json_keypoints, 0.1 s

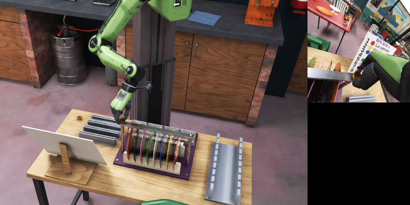R 363 -419 1000, -2 0 -100, 39 -92 0, 14, tips 16 27 125, 15 66 125, 7 45 63, -11 43 55. Base. Camera 1399 -867 1956, -69 40 -60, 48 88 4
{"arm": {"points": [365.5, -417.9, 1119.5, 356.5, -402.7, 999.6, 370.0, -434.3, 999.5], "thumb": [16.1, 26.5, 124.6], "index": [14.9, 66.5, 125.2], "middle": [6.8, 45.4, 62.6], "ring": [-10.8, 43.1, 55.3]}, "base": [0.0, 0.0, 0.000]}

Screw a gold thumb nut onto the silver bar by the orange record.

{"arm": {"points": [367.6, -417.3, 1119.4, 357.1, -398.7, 999.5, 373.4, -437.0, 999.3], "thumb": [17.1, 18.5, 123.6], "index": [14.9, 75.5, 125.2], "middle": [6.8, 44.4, 66.6], "ring": [-10.8, 41.1, 59.3]}}
